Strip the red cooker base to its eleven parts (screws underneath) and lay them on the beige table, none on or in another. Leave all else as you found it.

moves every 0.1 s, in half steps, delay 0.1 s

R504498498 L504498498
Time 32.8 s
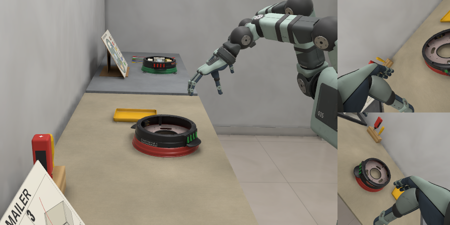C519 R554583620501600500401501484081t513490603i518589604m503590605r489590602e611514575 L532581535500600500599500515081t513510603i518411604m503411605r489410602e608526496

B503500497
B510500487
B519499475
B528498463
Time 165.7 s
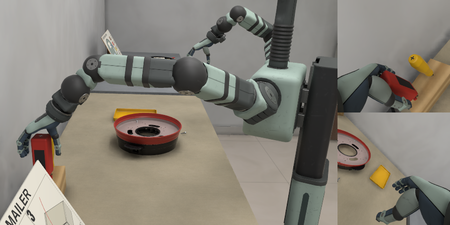C519 R535584659500600500401500515070t512498604i517581606m503581605r489581602e619550673 L421608467500600500600500505070t513502605i517420605m503420605r490419602e514552466

hold
Lt500499500i500502500m500502500r500501500
Lt500496500i500505500m500505500r500505500
Li500505500
Lt500496500i500506500m500505500r500505500
Lt500497500i500506500m500505500r500505500
Lt500497500i500506500m500505500r500505500
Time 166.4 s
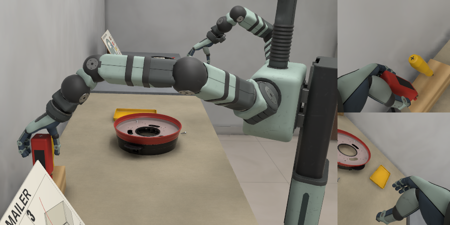C519 R535584659500600500401500515070t512498604i517581606m503581605r489581602e619550673 L421608467500600500600500505060t513498605i517426605m503425605r490424602e514551466

Lt500496500i500505500m500505500r500505500
Li500505500m500505500r500505500
Lt500497500i500505500m500505500r500505500
Lt500497500i500505500m500505500r500505500
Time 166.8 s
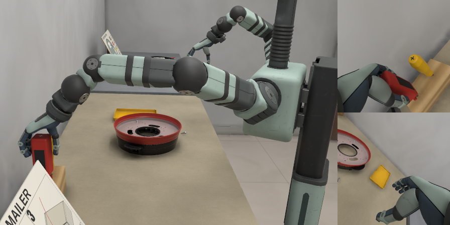C519 R535584659500600500401500515070t512498604i517581606m503581605r489581602e619550673 L421608467500600500600500505051t513494605i517432605m503430605r490429602e514551466

Lt500497500i500505500m500505500r500505500
Lt500496500i500505500m500505500r500505500
Lt500496500i500505500m500505500r500505500
Lt500496500i500505500m500505500r500505500
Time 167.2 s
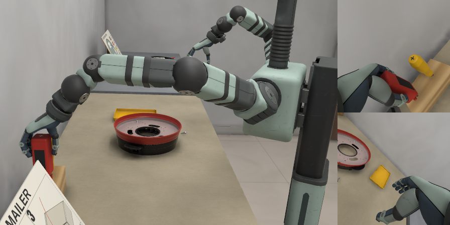C519 R535584659500600500401500515070t512498604i517581606m503581605r489581602e619550673 L421608467500600500600500505041t513491605i517438605m504437605r490436602e514551466

Lt500501500i500499500m500505500r500505500
Lt500490499i500504499m500502499r500506500
Lt501478496i500510497m500504498r500502499
Lt502468493i500516496m500506498r500504499
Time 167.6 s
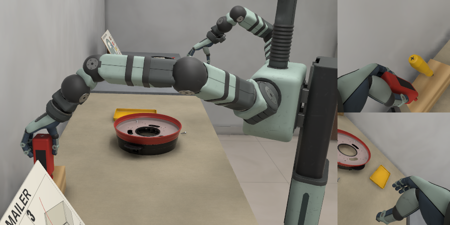C519 R535584659500600500401500515070t512498604i517581606m503581605r489581602e619550673 L421608467500600500600500505040t513492605i517439605m503440606r490440603e514551466

Lt501470493i500515496m500507498
Lt501469492i500517495m500509497
Lt501470492
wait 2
L502470499
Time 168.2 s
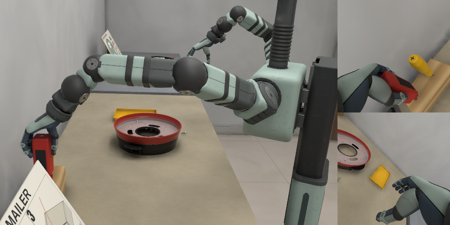C519 R535584659500600500401500515070t512498604i517581606m503581605r489581602e619550673 L421608467500600500600500505037t514489605i518440605m503440605r489439602e514551466

L502442499
L504420503
L508408503
L515402508
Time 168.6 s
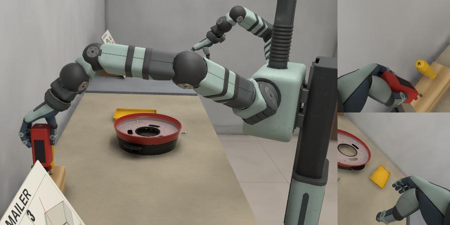C519 R535584659500600500401500515070t512498604i517581606m503581605r489581602e619550673 L421598467500600500600500505036t514489605i518440605m503440605r489439602e514547469

L526410517
L550444536e531474485
L570476555500502500500e548488451
L567492572498508501500t499470492
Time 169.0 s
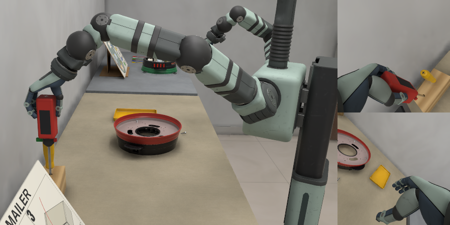C519 R535584659500600500401500515070t512498604i517581606m503581605r489581602e619550673 L427581471500600500600500505036t514489605i518440605m503440605r489439602e518539471

L552496586498512501500
L538498599499514498500
L530496605501516497500
L527496604500516500500
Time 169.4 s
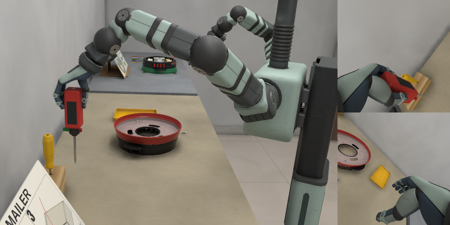C519 R535584659500600500401500515070t512498604i517581606m503581605r489581602e619550673 L438581489500600500600500497036t513489605i518440605m503439605r489439602e525538465

L528496602500516500500
L530496601502516499500
L530496601502516499500
L528496602500516500500
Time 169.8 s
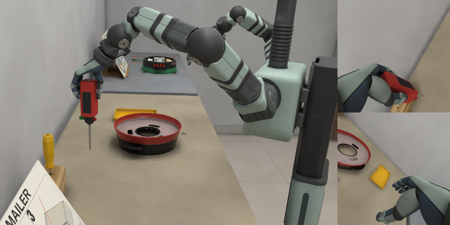C519 R535584659500600500401500515070t512498604i517581606m503581605r489581602e619550673 L444581512500600500599500485036t513489605i518440605m503439605r489439602e524534471

L528498602500518500500
L528496602500518500500e482488546
L528496602500516500500
L527496600500516500500
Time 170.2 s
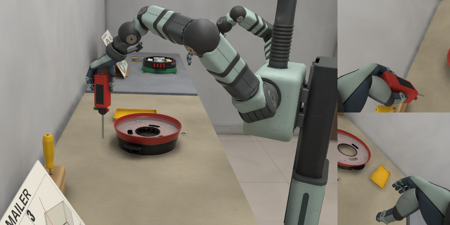C519 R535584659500600500401500515070t512498604i517581606m503581605r489581602e619550673 L451580538500600500596500470036t513489605i518440605m503439605r489439602e520529483

L528496602500516500500
L530496601502516499500
L529496599502516499500
L527496598501516502500
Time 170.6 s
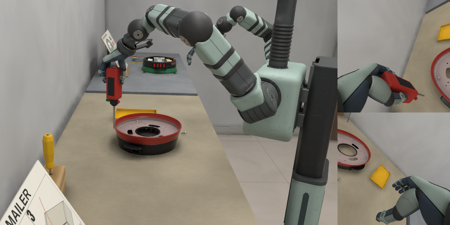C519 R535584659500600500401500515070t512498604i517581606m503581605r489581602e619550673 L456580558501600500592499460036t513489605i518440605m503439605r489439602e519526494

L527498600501516502500i499518495m501509498r501506498
L527498600500518500500
L527496600500518500500
L528496597502516499500e498512579
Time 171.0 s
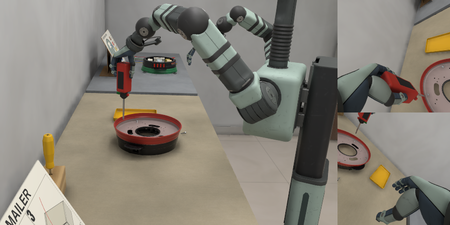C519 R535584659500600500401500515070t512498604i517581606m503581605r489581602e619550673 L461580581500600500586500449036t513489605i518440605m504440605r490439602e518525509

L528498595502514499500r500504499e499516578
L526508587501512502500
L524516579501510502500
L522526565
